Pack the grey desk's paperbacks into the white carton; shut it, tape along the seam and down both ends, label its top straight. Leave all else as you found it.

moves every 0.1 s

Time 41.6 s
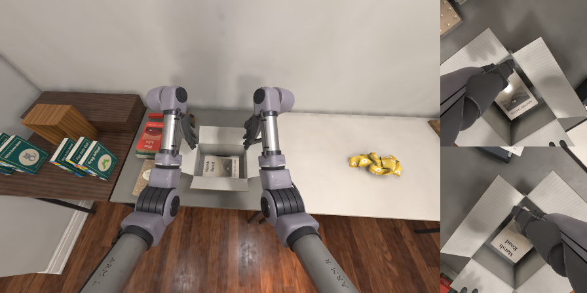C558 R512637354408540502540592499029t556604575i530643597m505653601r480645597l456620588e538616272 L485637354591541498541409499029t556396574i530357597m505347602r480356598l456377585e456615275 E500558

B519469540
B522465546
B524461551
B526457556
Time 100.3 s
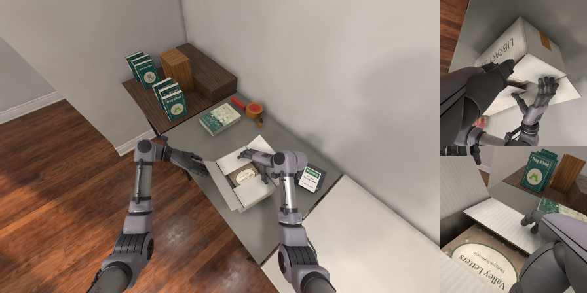C558 R536683328475595484437497577096t515462607i529632604m505633605r481634601l455625582e554648239 L484647335594473523466413536030t556396574i530356596m505346601r480355597l456377585e435643249 E500558

Rr501493506 L529485515i500501502m500501501
Rr501492506 L532492516i500501502
L533499517
L532507516i500503503
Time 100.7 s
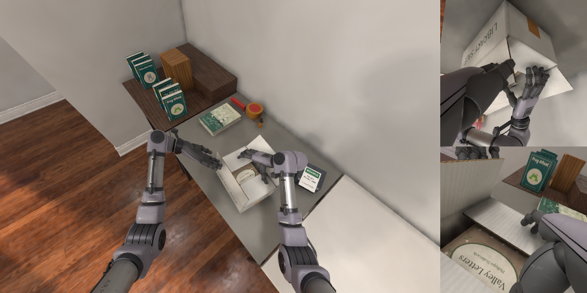C558 R536683328475595484437496577096t515462606i529632604m505633605r481634601l455625582e554648239 L496644341594474523467413537031t556396574i531354594m505346602r480356598l456377585e445639256 E500558

L530515515i499504505
R502498498499499501500 L526520513i499506507
R504486499499499502500r501492505 L521522510
R512476503500500505500 L514522506i500504504
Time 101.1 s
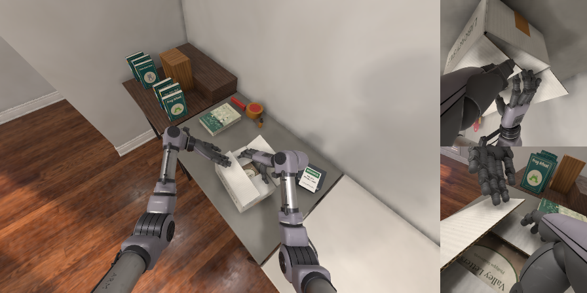C558 R536682327474595484437496577096t514462606i529632604m505633605r481630604l455625582e555648239 L505649346594474523467413537029t556396574i530358598m505347602r480356598l456377585e451633261 E500558

R523470511503501511500t501500500r500501499 L509521504i500501501
R533470517505502516500r499506496 L506516502m500499499
R538472519507502518500t502499500r499506496 Li500498498m500499498
R537473519507502518500 Li500497497
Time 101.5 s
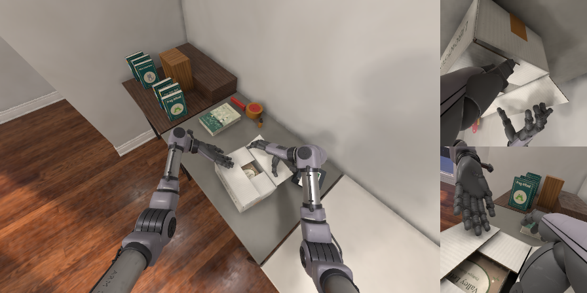C558 R547669333456590490440479577096t514463607i529632604m505633605r481631603l455625582e572644242 L508655347594473523466413537027t556396574i530360601m505348604r480356598l456377585e452631263 E500558

R536474519507502518500r500502499
R537474520507502518500 Lm500498498
R537476519507502518500 Li500496496m500499499
R529489515505502515500 Li501496495m500499499
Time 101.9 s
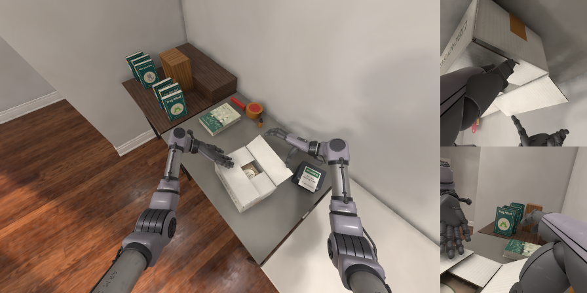C558 R561658341436577500450458575096t515463607i529632604m505633605r481633602l455625582e588635246 L508655347594473523466413537028t556396574i530360600m505347602r480356598l456377585e452632263 E500558

R517511509503501510500 L499503499i501496495m500498498
R505529503 Li501495495m500499499
R498537499
R491528495 Li501495494
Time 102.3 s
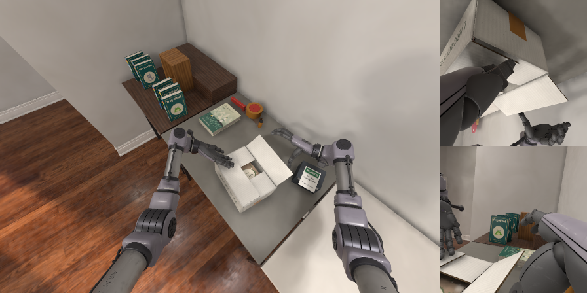C558 R566666344429570503454451575096t515463607i529632604m505633605r481633602l455625582e589632250 L508655347593473523466413536029t556396574i530359599m505346602r480356598l456377585e452632263 E500558

R482509490500501500500 Li501496495
R477490486 Li501496495m500500501
R476478486500500500500 Li501495493
R475475486
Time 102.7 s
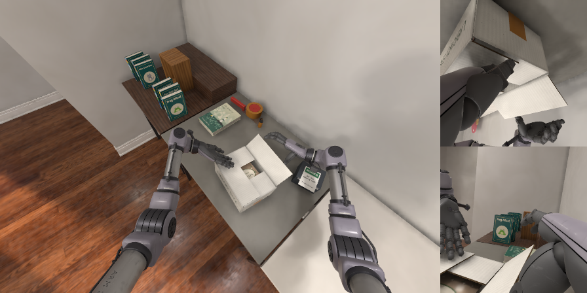C558 R559666340429571503455451575096t515463607i529632604m505633605r481633602l455625582e587638243 L508655347593473523466413536029t556396574i530358599m505346602r480356598l456377585e452632263 E500558

R472478484t501499499 Li501494493
R468485482 Li501495495
R466494481t502499498 Li501495494
R466503481t503499499 Li501495493
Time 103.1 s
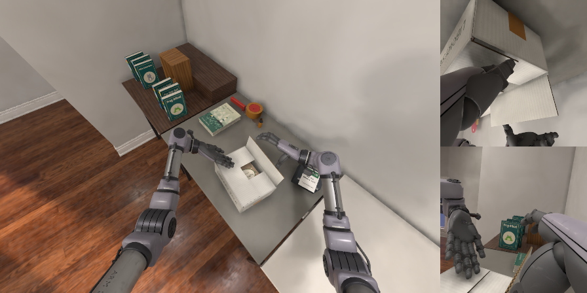C558 R545658333429571503454451574096t513462606i529632604m505633605r481633602l455625582e583644235 L508655347593472523465413536030t556396574i530357597m505346602r480356598l456377585e452632263 E500558

R467513481
R471520484t504499499 Li501496494
R476524487 Li501495493
R483525490t505499499 Li501496494
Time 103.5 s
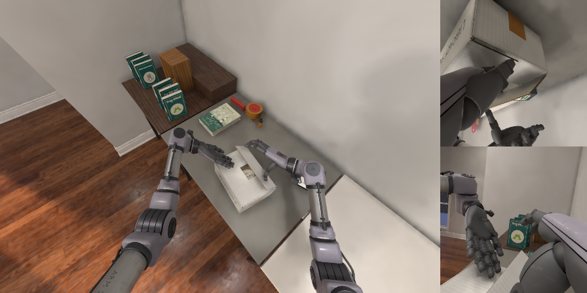C558 R534664327430571503454451574096t513462606i529632604m505633605r481633602l455625582e574650229 L508655347593473523465413536030t556396574i530357598m505346602r480356598l456377585e452632263 E500558

R489525493 Li501495492
R494516496 L497499498i501495493
R499502499 L495492497i501495492
R504489502 L492486495i501496493
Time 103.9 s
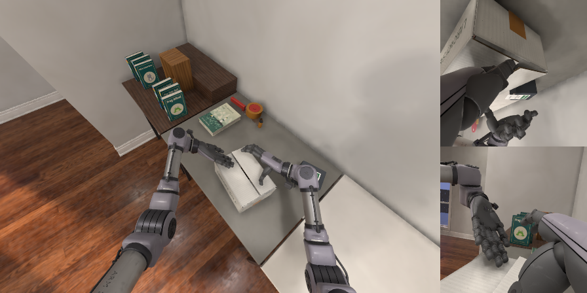C558 R532669325430571502454452574096t517462606i529632604m505633605r481633602l455625582e572651227 L508654347593473523465413536030t556396574i530356597m505346602r480356598l456377585e452632262 E500558

R509482504 L488482493i501495492
R512479506 L486478492i501496493
R512477507t499499499 L485477491i501496492
R510472506 L487472493i500497494
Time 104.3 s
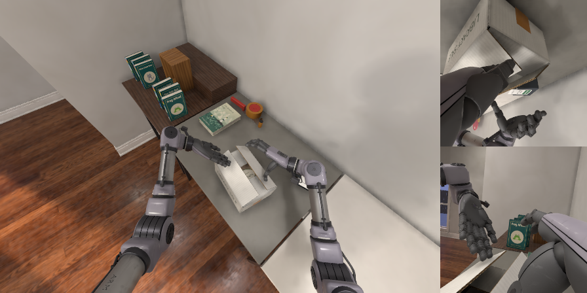C558 R536661328429571503455452575096t518462607i529632604m505633605r481633602l455625582e576649229 L503645344593473523466413536031t556396574i531354594m505346602r480356598l456377585e449636259 E500558

R507466504t498499499 L492467496i500499497
R504463503t498500500 L497462499i500501501
R502464502 L499463500i500501501
R500474501 L499474499
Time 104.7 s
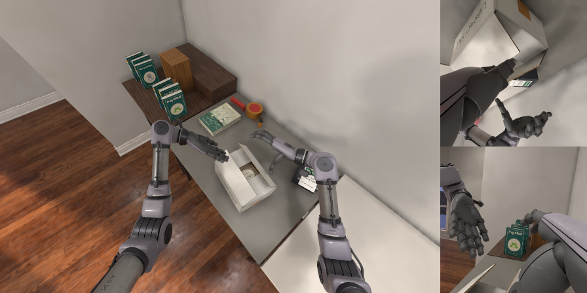C558 R538646329429571503455451575096t516462607i529632604m505633605r481633602l455625582e580646232 L501631343594473523466413536030t556396574i530356597m505346602r480356598l456377585e448635259 E500558

R500487500 L499488499i500499498
R500497499 L500497499i500499498
hold
Li500499498
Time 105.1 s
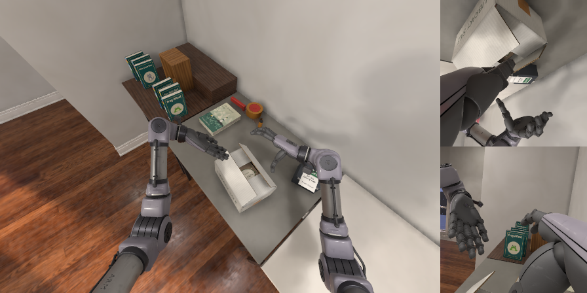C558 R538643329429571503455451575096t515462607i529632604m505633605r481633602l455625582e581646233 L501627343594473523466413537029t556396574i530358599m505346602r480356598l456377585e448635260 E500558

R500500500 Li500498497
hold
L500500501
hold
L500500501
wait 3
Rt500502502i500497504m500499501r500498501
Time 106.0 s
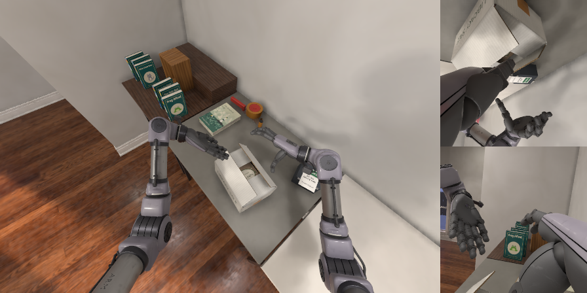C558 R538643329429570503455451575096t515462607i529632604m505633605r481633602l455625582e581646233 L501628343593473523466413536028t556396574i530359600m505346602r480356598l456377585e448635260 E500558

Rt500509508i499493509m500493507r502476511l502493508
Rt500518513i498480516m500488512r506432505l509459524
Rt500522513i497477515m500479516r507415475l516424508
Ri498485510m500484512r505436455l515424472
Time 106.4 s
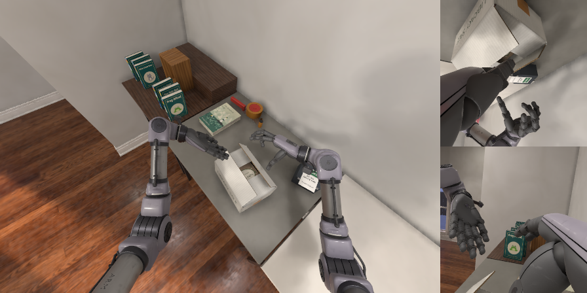C558 R538643329429570503455451575096t516481620i527612621m505617620r488553596l468564601e581646233 L501628343593473523466413536028t556396574i530359600m505346602r480356598l456377585e448635260 E500558

Rt500510504i499490505m500485508r502473465l509455456
Rr500495482
hold
Rr500500496l500500497
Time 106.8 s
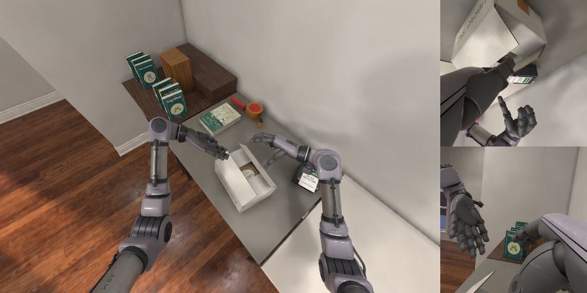C558 R538643329429570503455451575096t516488623i526605624m505606625r489540567l473537561e581646233 L501628343593473523466413536028t556396574i530359600m505346602r480356598l456377585e448635260 E500558

Rr500500498
Rl500500499
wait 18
B504498504
B512493510
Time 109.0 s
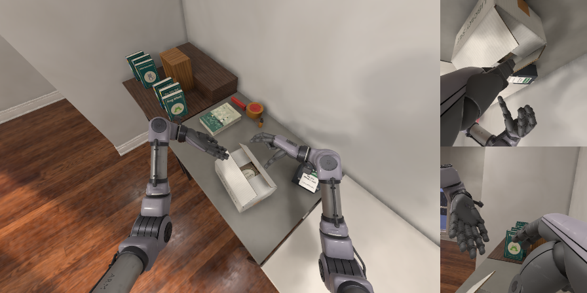C559 R538643329429570503455451575096t516488623i526605624m505606625r489540566l473537560e581646232 L501628343594473523466413537029t556396574i530359600m505346602r480356598l456377585e448635260 E500558

B521487519
B529481526
L501499502 B537477534
B545472540
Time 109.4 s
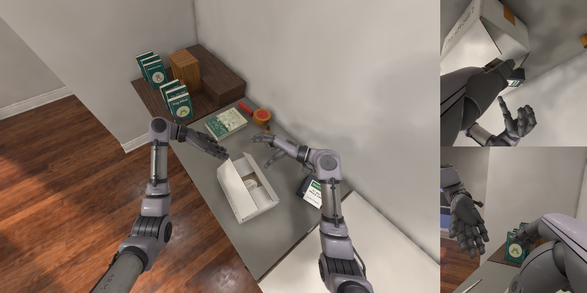C559 R538643329429570503455451575096t516488623i526605624m505606625r489540566l473537560e580646230 L501628343593473523466413537029t556396574i530359600m505346602r480356598l456377585e448635259 E500558

B550469545
B555467550
B558465553
B562463556
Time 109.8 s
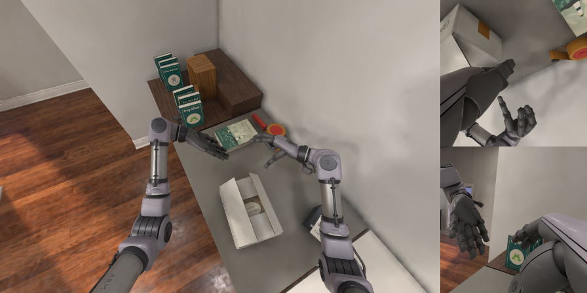C558 R538643329429570503455451575096t516488623i526605624m505606625r489540566l473537560e580646229 L501628343594473523466413537029t556396574i530359600m505346602r480356598l456377585e448635258 E500558

B563462556
B564462557
B562463556
B559465553
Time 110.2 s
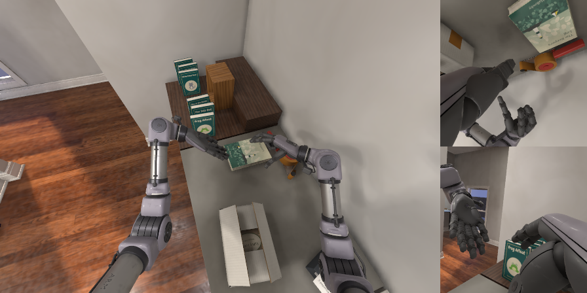C558 R538643329429570503455451575096t516488623i526605624m505606625r489540566l473537560e580646228 L501628344593473523466413536029t556396574i530359600m505346602r480356598l456377585e448635258 E500558

B555467550
B549470544
B543474539
B536478533
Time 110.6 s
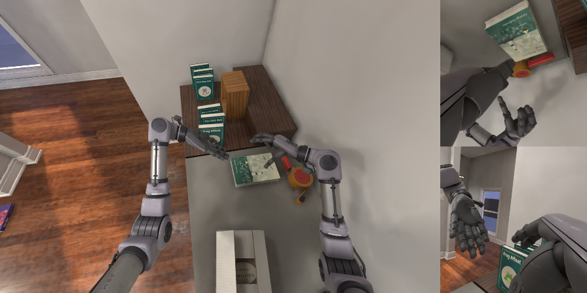C558 R538643329429571503455451575096t516488623i526605624m505606625r489540566l473537560e580646230 L501627344593473523466413536029t556396574i530359600m505346602r480356598l456377585e448635259 E500558

B528482526
B519487518
B510493509
hold
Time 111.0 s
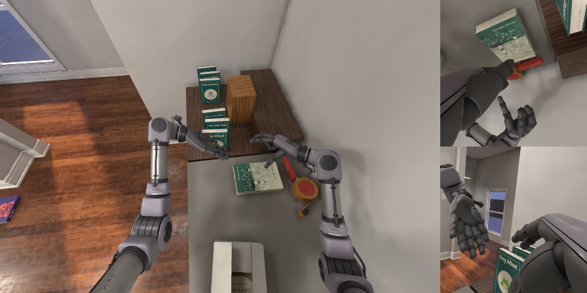C558 R538643329429571503455451575096t516488623i526605624m505606625r489540566l473537560e581646233 L501627344594473523466413536029t556396574i530359600m505346602r480356598l456377585e448635260 E500558

hold
hold
hold
hold
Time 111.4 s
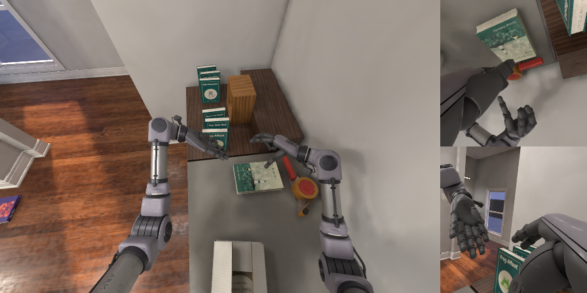C558 R538643329429570503455451575096t516488623i526605624m505606625r489540566l473537560e581646233 L501628344593473523466413536029t556396574i530359599m505346602r480356598l456377585e448635260 E500558

hold
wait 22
Li500497497
hold
hold
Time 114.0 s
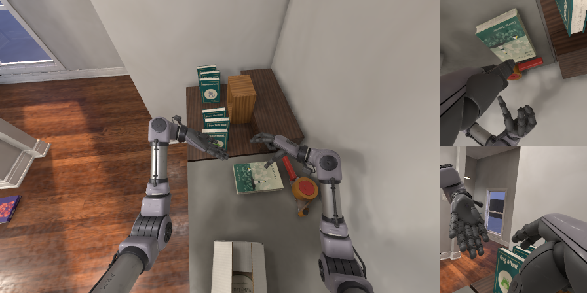C558 R538643329429570503455451575096t516488623i526605624m505606625r489540566l473537560e581646233 L501628344593473523466413536030t556396574i530356596m505346602r480356598l456377585e448635260 E500558

hold
Li500501500
hold
Li500501501
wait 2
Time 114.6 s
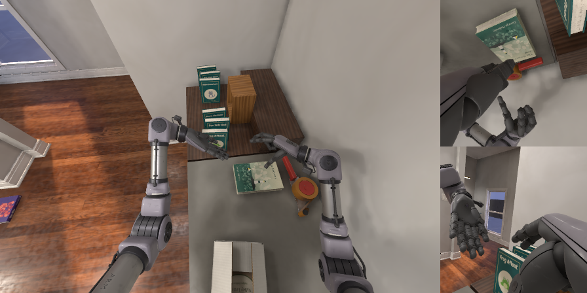C558 R538643329429570503455451575096t516488623i526605624m505606625r489540566l473537560e581646233 L501628344593473523466413536030t556396574i530357597m505346602r480356598l456377585e448635260 E500558

hold
hold
R505508504495504498500t499504502i500497501
R510517508491507496500t499507502i499492501m500496500
R514522511488510494500t500510501i499489501m500492500
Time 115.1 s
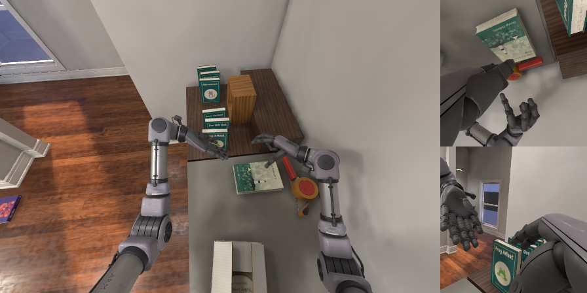C558 R541647331432573502458459581094t515493624i525599626m505604625r489540566l473537560e580646233 L501628344593473523466413536029t556396574i530357597m505346602r480356598l456377585e448635260 E500558

R516522511487511493500t500511500i499489500m500490500
R517523511487512493500t500509500i499490500m500489500
R517523510487513493500i499490500m500489500
R517523508487513493500t500503498i500495500m500489500
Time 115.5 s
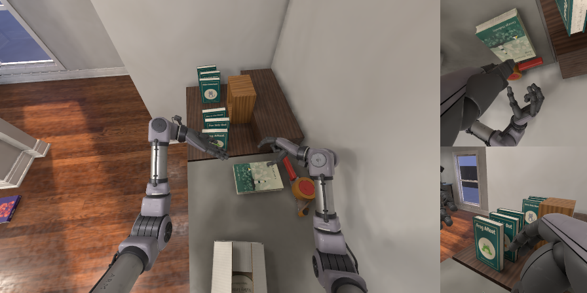C558 R548657335439579498471479593069t515503625i524586626m505590625r489540566l473537560e577646235 L501628344593473523466413536029t556396574i530357597m505346602r480356598l456377585e448635260 E500558

R517522507487514493500i500496500m500495500
R517521506488514493500t500505500i500498500m500495500
R518521505488514494500t500506500
R518519504488513494500t500511500i500495500m500495499r500500499l500500499
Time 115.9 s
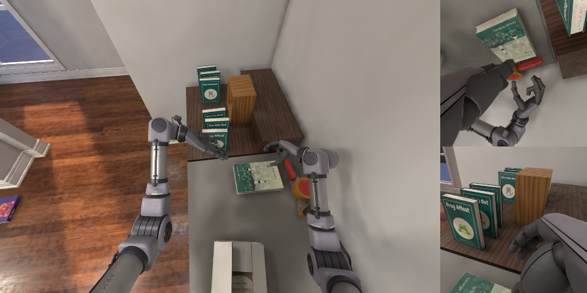C558 R556666337444583495488498599059t515509624i524583625m505584625r489540566l473537560e574646237 L501628343593473523466413536029t556396574i530357597m505346602r480356598l456377585e448635260 E500558

R518518503488514493500t500501500i500499500m500499500r500499500
R517517503489515493500t500499500r500500501
R517517502490515493500t500497500i500502500r500500501
R518516501490515493500l500500501
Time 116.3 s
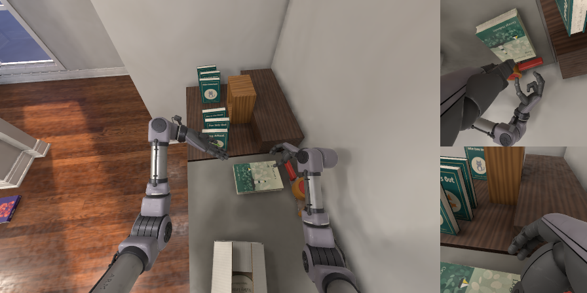C558 R563673338451587493510514599057t515510624i524582625m505583625r489540567l473537559e571646239 L501628343593473523466413536029t556396574i530357597m505346602r480356598l456377585e448635260 E500558

R518514500490515493500
R517513499491515492500
R517512498492515492500
R517511498492515492500
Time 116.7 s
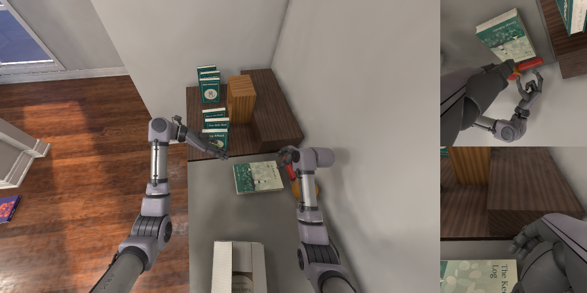C558 R570678337457590491530523593057t515510624i524583625m505583625r489540567l473537560e568646240 L501628344593473523466413536029t556396574i530357597m505346602r480356598l456377585e448635260 E500558

R517510498492516492500
R517508498493516492500
R516508496493516491500
R516507495494516491500
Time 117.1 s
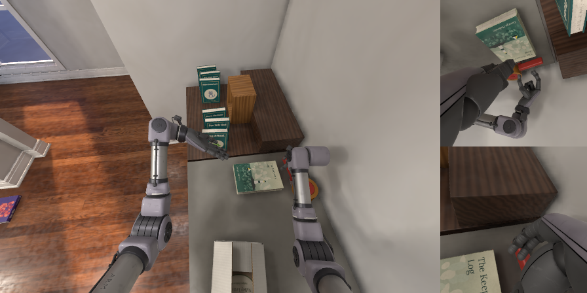C558 R578682336466594490555528578057t515510624i524583625m505583625r489540567l473537560e564646242 L501628344593473523466413536029t556396574i530357597m505346602r480356598l456377585e448635260 E500558

R515505496495516491500
R515503496495516490500
R515501495495516490500
R514500495496516489500
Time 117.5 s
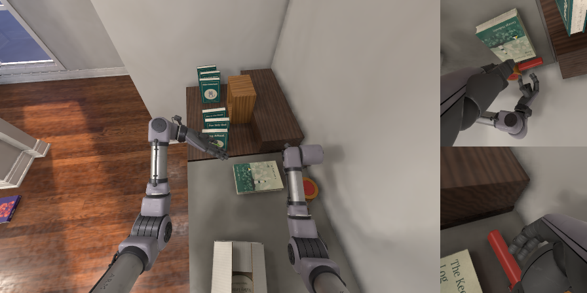C558 R584683334475596490573525564057t515510624i524583625m505583625r489540567l473537560e561645244 L501628344593473523466413536029t556396574i530357597m505346602r480356598l456377585e448635260 E500558

R514499495497516489500
R513498495498515489500
R513496495499515488500
R511494495499515487500
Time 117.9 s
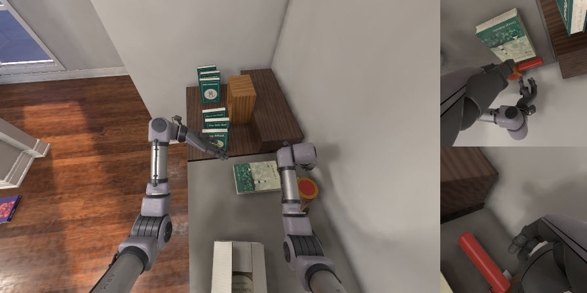C558 R591682332490599492590512543057t515510624i524583625m505583625r489540567l473537560e558645245 L501628344593473523466413536029t556396574i530357597m505346602r480356598l456377585e448635260 E500558

R509493495500514488500
R508492496501513488500
R507493496501511490500
R504495498500507493500
